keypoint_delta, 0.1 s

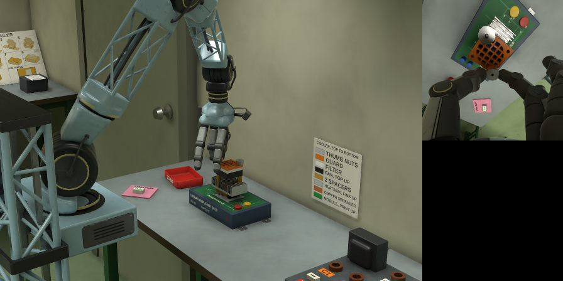R 19 711 1988, 0 100 0, -36 0 -93, 18, tips 0 -22 175, 30 94 176, 0 19 177, -30 95 176. Camera 896, 0 32 95, 100 0 0

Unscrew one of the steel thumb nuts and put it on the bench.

R501498499493500487507500513t500518493i500500500m500472488r500500500
